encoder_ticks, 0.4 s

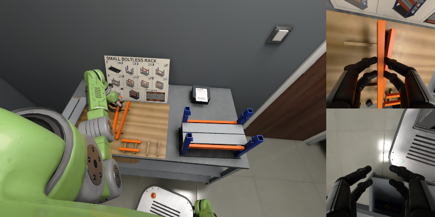R joints -20 -9 -11 53 151 45 95, 158 -220 517, -1 -21 -98, -31 93 -19, 40, tips 18 -28 147, 18 28 147, -18 28 147, -18 -28 147. L joints 39 4 65 24 150 118 -149, 477 462 911, 7 -17 -98, 32 -93 19, 9, tips 18 12 147, 18 -14 146, -18 -13 146, -18 12 146. Torso joints 789. Base. Head 20 55. Camera 100 26 1625, 54 20 -82, 34 -94 0
1819,1945,1925,2646,3761,2559,3127,40,18,-28,147,18,28,147,-18,28,147,-18,-28,147,2491,2092,2788,2318,3759,3391,355,9,18,12,147,18,-14,146,-18,-13,146,-18,12,146,789,0,0,2048,2275,2673

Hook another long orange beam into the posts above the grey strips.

1820,1945,1925,2645,3761,2559,3126,40,18,-28,147,18,28,147,-18,28,147,-18,-28,147,2368,2112,2814,2347,3690,3481,622,0,18,2,142,18,0,140,-18,1,140,-18,1,141,789,0,0,2048,2275,2673
